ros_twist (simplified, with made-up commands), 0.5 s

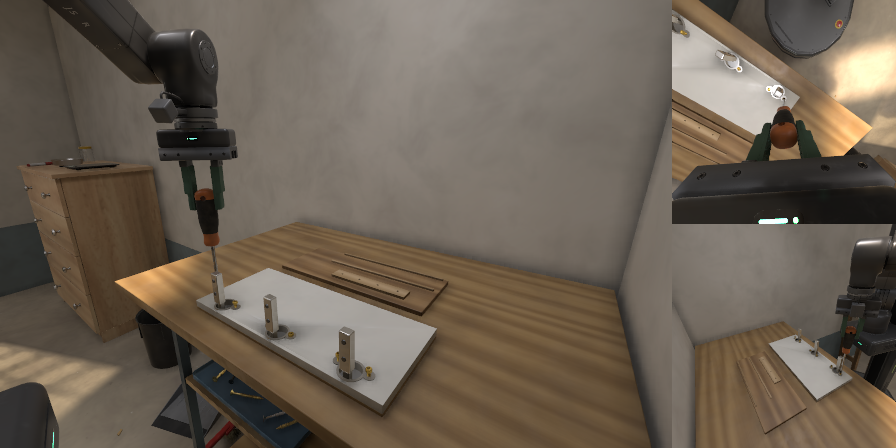R 407 222 1007, 0 0 -100, -79 61 0, 32. Base. Camera 248 -323 1120, 61 74 -28, 77 -64 -1

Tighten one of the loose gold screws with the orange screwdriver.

twist: {linear: {x: 0.001, y: -0.001, z: 0.015}, angular: {x: 0.00, y: 0.00, z: 0.48}}
gripper: {position: 0.023}
cmd_vel: {linear: {x: 0.000, y: 0.000}, angular: {z: 0.000}}
